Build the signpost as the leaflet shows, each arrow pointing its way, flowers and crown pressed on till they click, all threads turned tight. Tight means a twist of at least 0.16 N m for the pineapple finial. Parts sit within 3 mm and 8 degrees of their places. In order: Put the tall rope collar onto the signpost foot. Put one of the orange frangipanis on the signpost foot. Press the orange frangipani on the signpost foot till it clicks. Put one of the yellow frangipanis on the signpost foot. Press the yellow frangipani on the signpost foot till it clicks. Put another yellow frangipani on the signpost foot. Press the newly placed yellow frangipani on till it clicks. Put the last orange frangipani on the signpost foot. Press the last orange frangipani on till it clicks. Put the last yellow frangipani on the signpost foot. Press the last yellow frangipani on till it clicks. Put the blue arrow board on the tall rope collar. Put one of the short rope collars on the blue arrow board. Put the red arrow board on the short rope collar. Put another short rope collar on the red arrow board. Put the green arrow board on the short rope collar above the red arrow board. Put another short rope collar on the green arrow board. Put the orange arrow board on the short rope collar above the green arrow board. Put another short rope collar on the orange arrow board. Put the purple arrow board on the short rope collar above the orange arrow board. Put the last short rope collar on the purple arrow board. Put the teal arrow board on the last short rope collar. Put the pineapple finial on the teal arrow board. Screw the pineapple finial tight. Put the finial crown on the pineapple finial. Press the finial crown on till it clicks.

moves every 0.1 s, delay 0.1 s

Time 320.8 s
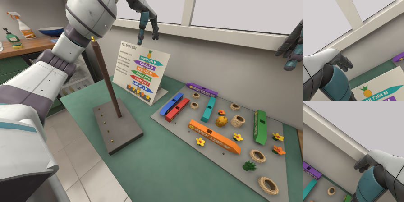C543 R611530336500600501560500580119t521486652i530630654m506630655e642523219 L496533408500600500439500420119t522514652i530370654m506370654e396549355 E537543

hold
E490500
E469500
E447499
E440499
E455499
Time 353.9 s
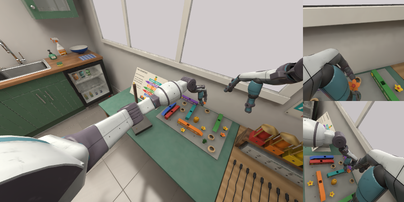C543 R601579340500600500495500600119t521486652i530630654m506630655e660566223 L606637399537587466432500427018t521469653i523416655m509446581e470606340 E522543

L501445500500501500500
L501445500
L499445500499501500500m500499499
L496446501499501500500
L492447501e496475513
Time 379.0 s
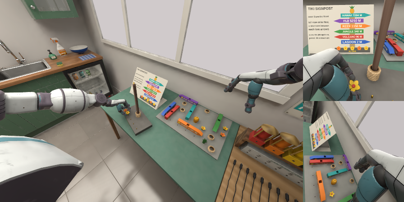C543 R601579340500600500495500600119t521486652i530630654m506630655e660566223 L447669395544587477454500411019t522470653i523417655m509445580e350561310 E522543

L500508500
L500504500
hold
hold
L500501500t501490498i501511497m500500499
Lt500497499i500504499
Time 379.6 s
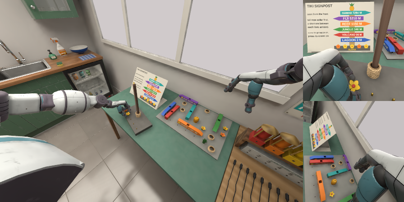C543 R601578340500600500495500600119t521486652i530630654m506630655e660566223 L447672395544587477454500411019t522470653i523417655m509445580e351563311 E522543

L500502500t500501500i500499500m500500501
L500502500m500500501
L500501500i500499500
L500499500t500501500i500499500
L500498500t500503500i500497500
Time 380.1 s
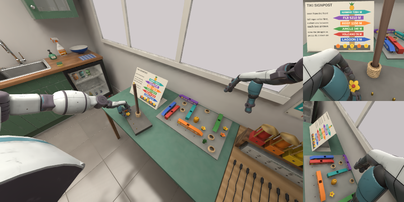C543 R601578340500600500495500600119t521486652i530630654m506630655e660566223 L447673395544587477454500411022t521472653i523414655m509445580e351563311 E522543

L500497500t500507500i499492500m500501504e500494502
L500492500m500500507e499492501
L499487499t500503500m500501509
L496488493m500500507
L493493487t500499500m500500506
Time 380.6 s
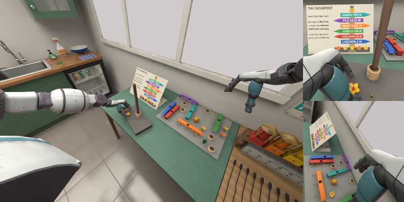C543 R601578340500600500495500600119t521486652i530630654m506630655e660566223 L447669395544587478455500411032t521478653i522407655m509446588e350560311 E522543

L491497483
L491501483
L494507488
L498511495
L499514499
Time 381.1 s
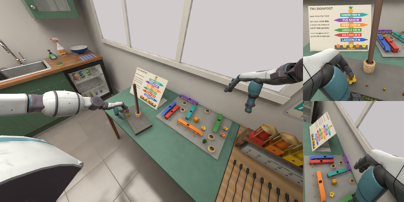C543 R601578340500600500495500600119t521486652i530630654m506630655e660566223 L443669388545587478455501411031t521477653i522407655m509445592e346558306 E522543

L499516499
L499516498
Li498498500
Li497498500
L500514497496501502500i497497500
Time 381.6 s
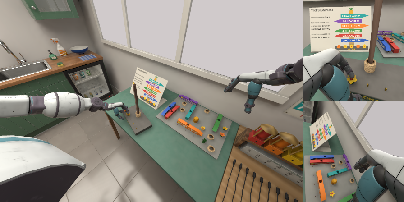C543 R601579341500600500495500600119t521486652i530630654m506630655e660566224 L442670389546587480455504411030t521477653i524408654m509445592e346559306 E522543

Li496497501
hold
L500513498t500502500i496495501
L499507498
L499501498t500501500i496494501
L498493501
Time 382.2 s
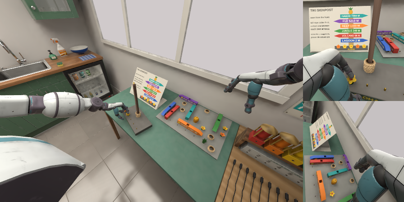C543 R601579340500600500495500600119t521486652i530630654m506630655e660566224 L443670388545587480454503411032t521478653i522407654m509445592e346559306 E522543

L496483503
L495469503i499501499
L495458502499501500500i500503499
L497450501499503500500
L499447500499504500500
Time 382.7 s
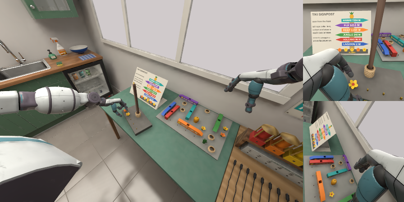C543 R601578340500600500495500600119t521486652i530630654m506630655e660566223 L441657388544587477454500411034t521479653i521404655m509445592e343553301 E522543

L500446501500504500500i500501500
L500446500500504500500
L501445500499504500500
L501444500499504500500
L502445500499504500500
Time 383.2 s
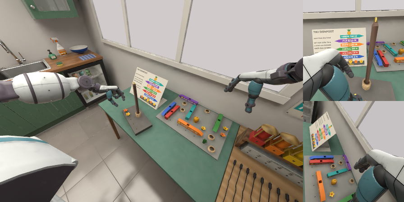C543 R601578340500600500495500600119t521486652i530630654m506630655e660566223 L440627388542587474448500415033t521479653i521405655m509445592e338545293 E522543

L502445500499504500500
L507446500499505499500
L513447500500505499500
L520450499500505500500
L527453498500505500500
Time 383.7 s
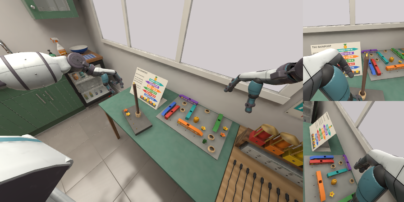C543 R601578340500600500495500600119t521486652i530630654m506630655e660566223 L443597388540587471442500419033t521479653i521405655m509445592e338542292 E522543

L536459497499506500500
L543466497499506500500e516500531
L549475497500505500500e519500532
L558477496500505499500e523500537
L559486495500505500500e525501537
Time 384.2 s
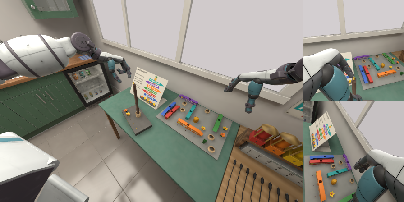C543 R601579340500600500495500600119t521486652i530630654m506630655e660566223 L462577386537587467434500425033t521479653i521405655m509445592e345544305 E522543

L556497495499504500500e526503535
L556497495500504499500
L555499495500504499500
L555501494500503499500
L555501495501503500500e533500532
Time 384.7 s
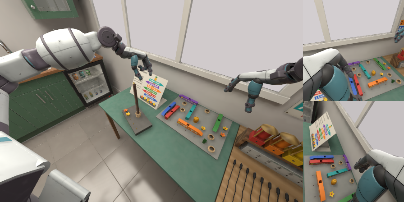C543 R601579340500600500495500600119t521486652i530630654m506630655e660566223 L497573383534587463428499431033t521479653i521405655m509445592e364546328 E522543

L556501495501504500500e536498532
L556500495500504499500e539500531
L556499495500503499500e540501528
L555500495501503500500e542500527
L555501495501503500500e544499525
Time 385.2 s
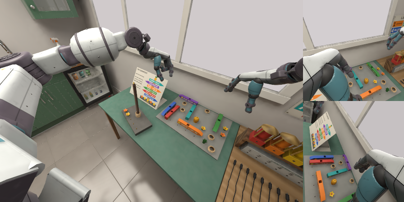C543 R601578340500600500495500600119t521486652i530630654m506630655e660566223 L524572380532587461423499436033t521479653i521405655m509445592e381545342 E522543

L555502495500503499500e545500524
L556499495500503499500e548499522
L556501495500503500500e549500520
L556500495501504499500e549499517
L555503494501504499500e550500514
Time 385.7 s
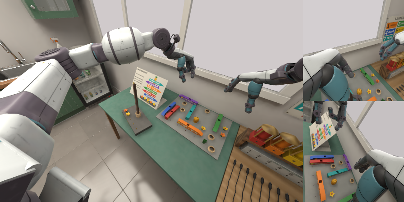C543 R601578340500600500495500600119t521486652i530630654m506630655e660566223 L554572377529587459419499441033t521479653i521405655m509445592e407544354 E522543

L554507495501503499500e550503512
L553511495501503499500e550505509
L551521496500504500500e549510507
L548526497500505500500e547513504
L542536497501505499500e541520501
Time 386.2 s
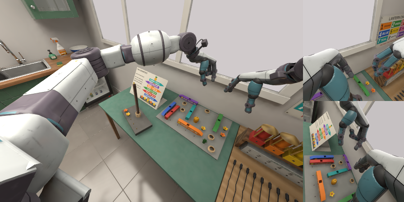C543 R601578340500600500495500600119t521486652i530630654m506630655e660566223 L584578374525587457414499448033t521479653i521405655m509445592e436546361 E522543

L535543497501504499500e534524499
L525549498500504499500e526527497
L517553499500504499500
L510554501501504499500
L506556501501503500500
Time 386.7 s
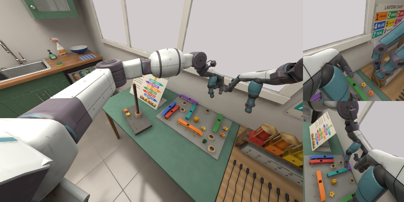C543 R601578340500600500495500600119t521486652i530630654m506630655e660566223 L602604372521586454410500457033t521479653i521405655m509445592e456563359 E522543

L503557501500503500500e508530493
L501556500500503499500e507528492
L499556500501503500500e507530491
L499556500501504500500e509531490
L500557500500504500500e511532489
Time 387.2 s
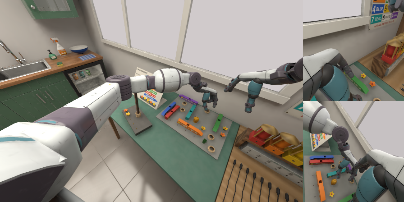C543 R601578340500600500495500600119t521486652i530630654m506630655e660566223 L603632372518587453407500463033t521479653i521405655m509445592e459577356 E522543

L501555501500503500500e512530487
L501553500501503500500e514528486
L500549500501503500500e514525486
L500538499500502500500e511519489
L500525500
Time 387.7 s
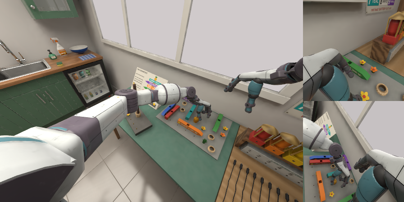C543 R601578340500600500495500600119t521486652i530630654m506630655e660566223 L603661372515586452405500470033t521479653i521405655m509445592e467593348 E522543

L500511501
L499504500501500500500
hold
hold
L502503494
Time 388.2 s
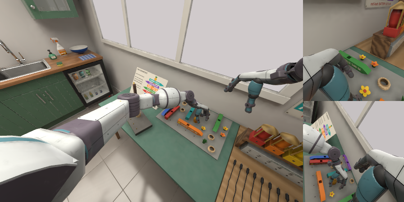C543 R601578340500600500495500600119t521486652i530630654m506630655e660566223 L603668372515587452404500471033t521479653i521405655m509445592e469596346 E522543

L503507487
L504515481
L505520480
L504520484
L502516492
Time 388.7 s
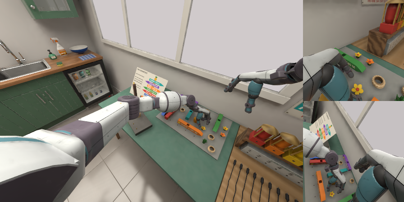C543 R601578340500600500495500600119t521486652i530630654m506630655e660566223 L604674365515587452404500471033t521479653i521405655m509445592e469600344 E522543

L501509498
hold
L500500500
hold
hold
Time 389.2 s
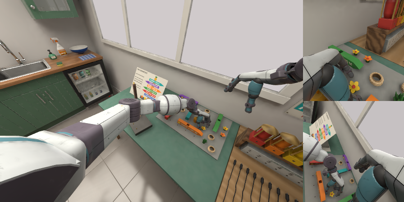C543 R601578340500600500495500600119t521486652i530630654m506630655e660566223 L605678363515587452404500470033t521479653i521405655m509445592e470602343 E522543

hold
Lt500497500i500503500
L500501500t500496500i500505500
L500502500t500496500i501505500
L500502500t500496500i501505500
Lt500497500i501505500
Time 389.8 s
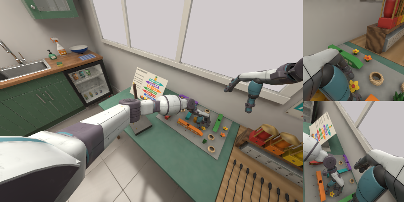C543 R601578340500600500495500600119t521486652i530630654m506630655e660566223 L605679363515587452404500471027t521475653i522410655m509445592e470603343 E522543

L500502500t500497500i500505500
Lt500497500i500504500
Lt500496500i500504500
Lt500501500i500499500
Lt500496499i501505499
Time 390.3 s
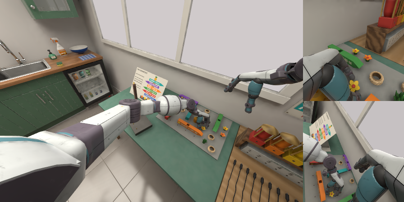C543 R601578340500600500495500600119t521486652i530630654m506630655e660566223 L605679363515587452404500470021t522472653i523415655m509445592e470603342 E522543

Lt500491498i501510498m500500496
Lt501486498i502514497
L500498500t501487498m500500496
L500491500t501486497i502513497m500500496e498492504
L499482500m500500496e494488508
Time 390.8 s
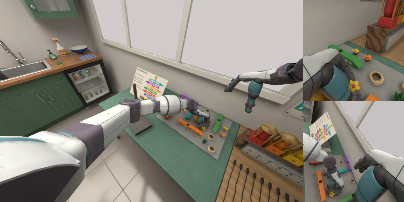C543 R601579340500600500495500600119t521486652i530630654m506630655e660566223 L605678362515587452404500470019t521470653i523417655m509445587e469602343 E522543

L493473499m500500496e485485511
L484473495499499500500i502514497m500500496e473485513
L470477493499497500500
L457485490500496500500m500500496
L448491488500495500500
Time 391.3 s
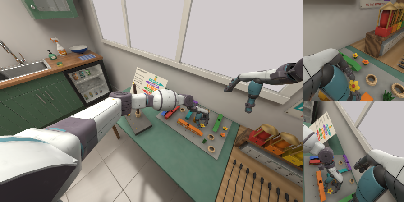C543 R601579340500600500495500600119t521486652i530630654m506630655e660566223 L595666360516587453405500467019t521470653i523417655m509445582e457595349 E522543

L446491487499495500500
L446492487499495500500m500499498e440488499
L446493486499496500500e442487496
L446493487499496500500e442487493
L445494486498495500500e443489489
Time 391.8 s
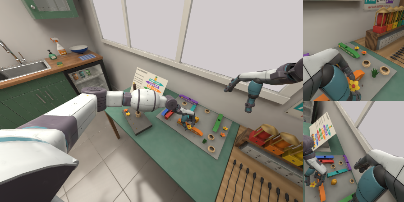C543 R601578340500600500495500600119t521486652i530630654m506630655e660566223 L567662354521587456409501458019t521470653i523417655m509444578e424589350 E522543

L445493487499495500500e444489486
L445492488499495500500e445487483
L445495488499495501500e447487480
L445495490499495501500e448486477
L445495493499495500500e449484475
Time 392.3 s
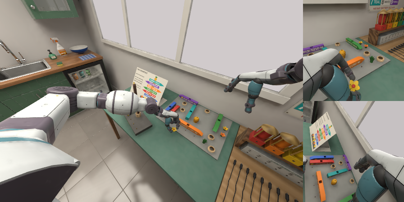C543 R601578340500600500495500600119t521486652i530630654m506630655e660566223 L534658347526587458415500448019t521470653i523417655m509444578e388581339 E522543

L444496496499494500500e451482473
L444498499499493500500e453480471
L444498503499493500500
L445500507499493500500
L446501511499492501500
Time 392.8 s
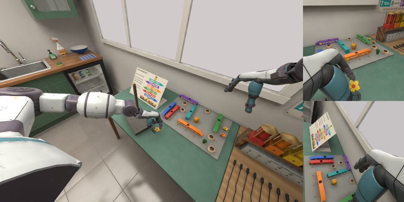C543 R601578340500600500495500600119t521486652i530630654m506630655e660566223 L503656347532587462423501437019t521470653i523417655m509444578e362570322 E522543

L447502515500492501500
L448503519500492500500
L450506523499491500500
L452506527500491500500t502487497
L454507530500491500500
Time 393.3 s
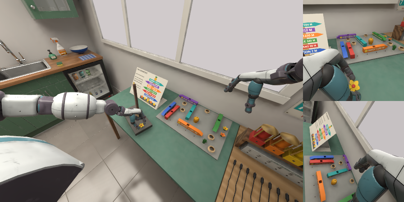C543 R601578340500600500495500600119t521486652i530630654m506630655e660566223 L478658357537586466433500426019t521470653i523417655m509444578e350562310 E522543

L455508533500491501500
L458510535500490501500
L461510537500490500500
L464510537500491500500e500498500
L469510535500492500500
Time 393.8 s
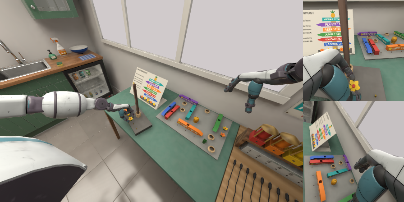C543 R601578340500600500495500600119t521486652i530630654m506630655e660566223 L455663377543586473447500415019t522470653i523417655m509444578e345558304 E522543

L477508528501494501500
L484507517500496501500
L493502509
hold
hold
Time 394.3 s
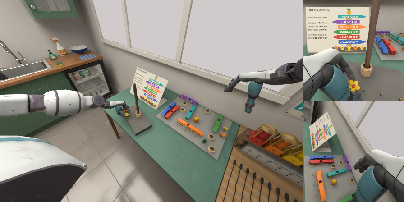C543 R601579340500600500495500600119t521486652i530630654m506630655e660566223 L446666388545586476454500411019t522470653i523417655m509444578e346559305 E522543

hold
L505501497
L512503494501500501500
L517505492
L518506492
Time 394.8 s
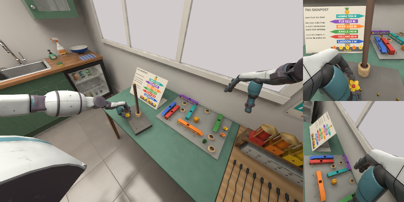C543 R601579340500600500495500600119t521486652i530630654m506630655e660566223 L451667385544587477454500411019t522470653i523417655m509444578e347560306 E522543

L512508494
L505509497
L501509499
L500508500
L500505500
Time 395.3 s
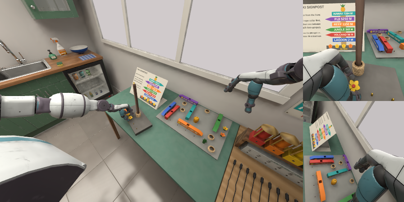C543 R601579340500600500495500600119t521486652i530630654m506630655e660566223 L454672384544587477454500411019t522470653i523417655m509444578e349562308 E522543

hold
hold
hold
L500501500t501493499i501507498
Lt500501500i500501500
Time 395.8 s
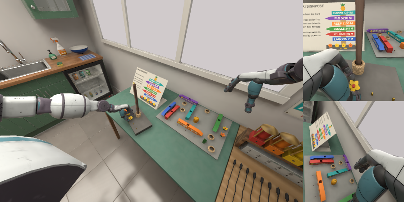C543 R601579340500600500495500600119t521486652i530630654m506630655e660566223 L454672384544587477454500411019t522470653i523417655m509444578e349563308 E522543

L500502500i500499500
hold
Lt500501500i500499500
L500499500
L499498500t500505500i499495500m500500501
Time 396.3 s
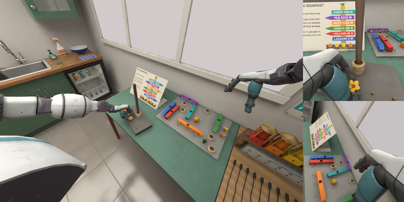C543 R601579340500600500495500600119t521486652i530630654m506630655e660566223 L454673384544587477454500411023t522472653i523414655m509444578e349563308 E522543

L499497500t500507500i499491499m500501506
L500492500t500505500i499493499m500501507
L500488499m500500507
L497489493t500499500m499500507
L493493487499500501500t500499500m499500507
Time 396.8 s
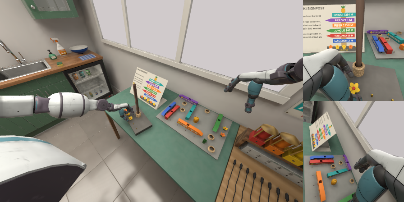C543 R601579340500600500495500600119t521486652i530630654m506630655e660566223 L454669383544587478454500411032t522478653i522406654m509445586e348561307 E522543

L491497483
L491500483
L494507488m500500502
L498512495
L500514499
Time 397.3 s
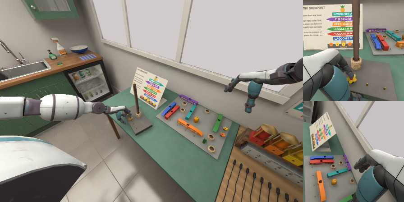C543 R601579340500600500495500600119t521486652i530630654m506630655e660566223 L450669376543587477454500411031t522477653i522406654m508446592e344557303 E522543

L500516499499500500500i499500501
hold
hold
L500515497i498497501
L500515497i498496501
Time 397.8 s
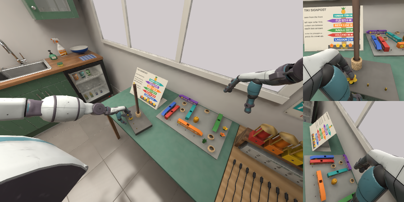C543 R601579341500600500495500600119t521486652i530630654m506630655e660566224 L450670378545587480455503411029t522477653i523410654m508445593e344559304 E522543

L500513497t500502500i497494501
L500508497i497493501
L500501497i497493501
L499493499i497493501
L499486502
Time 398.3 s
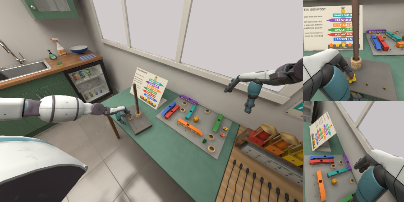C543 R601579340500600500495500600119t521486652i530630654m506630655e660566223 L450669375544587479454501411033t522479653i521405655m508445593e344558302 E522543

L504478501499502501500i499500500
L512476495499503500500i501504499
L526481490499505500500
L539488485499506500500e508503513
L547493483500507500500
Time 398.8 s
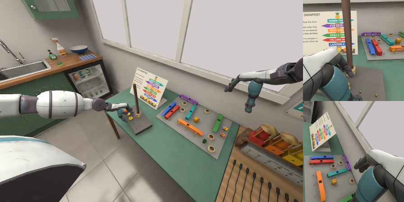C543 R601578340500600500495500600119t521486652i530630654m506630655e660566223 L460659372542587474448499414034t522479653i522405654m508445593e345556304 E522543

L549493483500507500500
L550494481499508500500
L550493481500508500500
L550493481500508500500
L550494481500507499500
